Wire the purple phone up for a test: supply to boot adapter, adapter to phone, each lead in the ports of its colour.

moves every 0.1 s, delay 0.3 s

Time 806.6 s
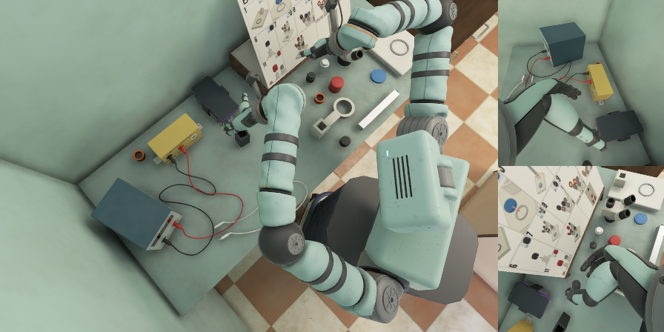C574 R546670379420560500553571547012t514522591i514556591m505537562e625651392 L498675341473567569559455567080t512511603i517412605m504411605e521645250

B486480421
B486481424
B487482428
B488483431
B489484436
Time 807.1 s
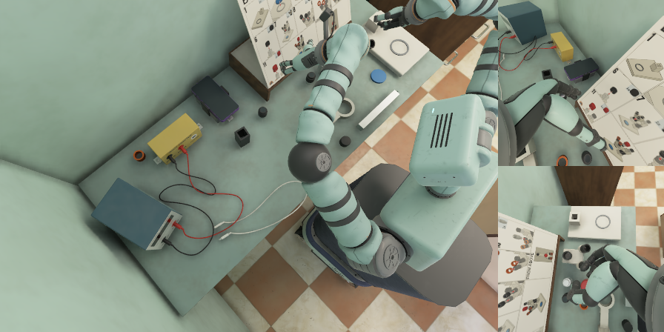C574 R600670405424560525565571528012t514522591i514556591m505537562e680651393 L542675384495567574576455546080t512511603i517412605m504411605e536645290

B489485441
B491487447
B492489454
B493490462
B495491468
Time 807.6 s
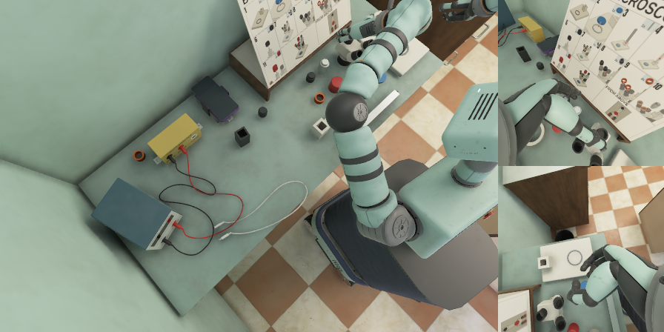C574 R647670414432560543570571511012t514522591i514556591m505537562e723651382 L586675408514567573585455526080t512511603i517412605m504411605e558645319

B496494476
B497496484
B499498492
hold
hold
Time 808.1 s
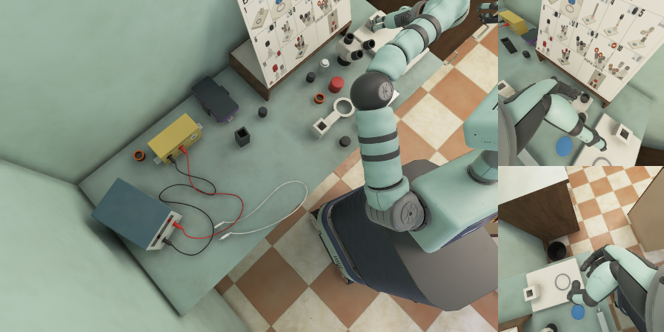C574 R672670413438560551571571502012t514522591i514556591m505537562e745651371 L610675415522567571588455515080t512511603i517412605m504411605e573645332

hold
hold
hold
L498499498
L489501497500498498500
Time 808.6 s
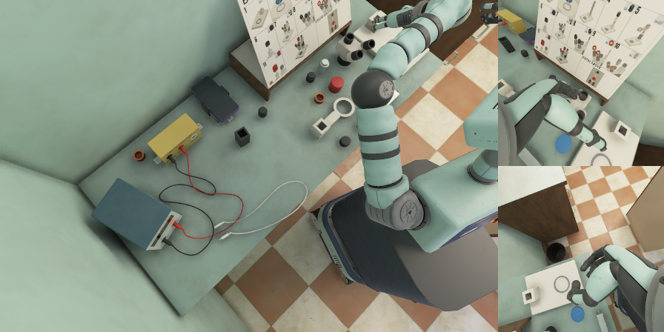C574 R672670413439560551571570502012t514522591i514556591m505537562e747651370 L611675415523567570588455514080t512511603i517412605m504411605e574645333

L476504496499495495500
L462507493498492492500
L448511488497489489500
L436515482496486487500e452521483
L427519475496483486500e448523475
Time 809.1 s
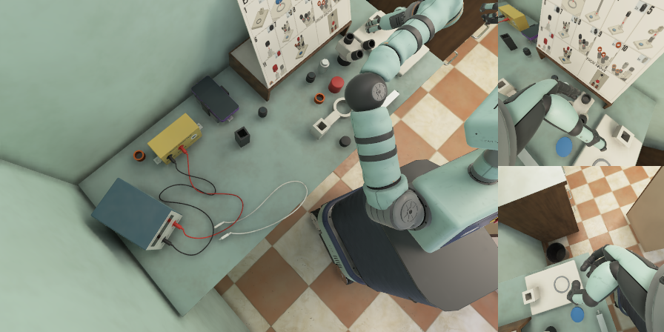C574 R673670413439560551571571502012t514522591i514556591m505537562e747651370 L604677414523566571585451519080t512511603i517412605m504411605e570646332

L420523465496479486500e445526465
L416525454496477487500
L415527444496475488500
L419527434496474490500e459521436
L427525425495473492500e468519430
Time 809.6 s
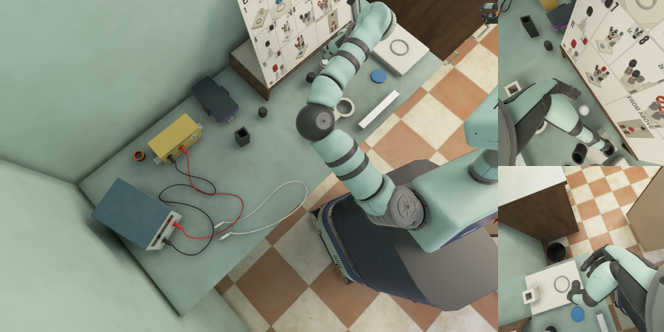C574 R673670413439560551571571502012t514522591i514556591m505537562e747651370 L566688400516565574559434546080t512511603i517412605m504411605e543656318

L437521420495474495500e480511429
L447516418494474497500e490506431
L459512420494476499500
L470508425494478501500
L479504434494481503500
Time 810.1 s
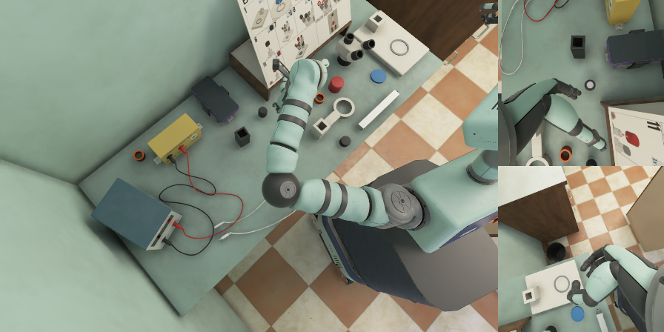C574 R672670413439560551571570502012t514522591i514556591m505537562e747651370 L525702361491569572520431569080t512511603i517412605m504411605e523666280

L486501444494484503500
L492499456495487502500
L496498469496491502500
L499498483497495501500
L500498494
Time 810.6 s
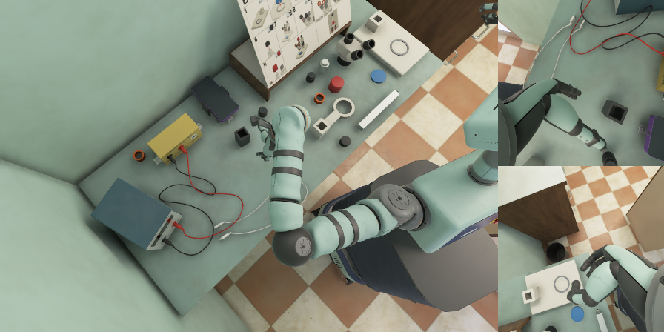C574 R672670413439560551571570502012t514522591i514556591m505537562e747651370 L512705324465574557494438578080t512511603i517412605m504411605e528663248

hold
hold
hold
hold
hold
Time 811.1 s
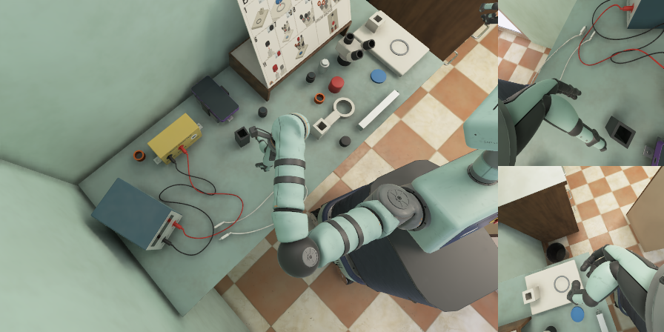C574 R672670413439560551571570502012t514522591i514556591m505537562e747651370 L511705318461576552490440579080t512511603i517412605m504411605e531661243

L502499499
hold
hold
L501498500
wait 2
L498500490498498501500t500495501i500506501m500505500
L494501479495495501500t500489501i500512501m500511500e506494494
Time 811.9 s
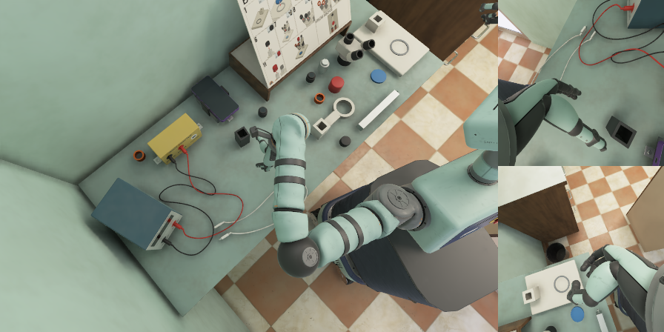C574 R672670413439560552571570502012t514522591i514556591m505537562e747651370 L511705318461576552490440579080t512511603i517412605m504411605e531661243

L490502468491492500500t500486501m500511500
L488504459488490500500t500487500i500506499m500511500
L486506454485488501500t500488500i500507499m500512500
L484507452483487501500t500488500i500509500m500512500
L484508452482487501500t500488500i500510500m500512500
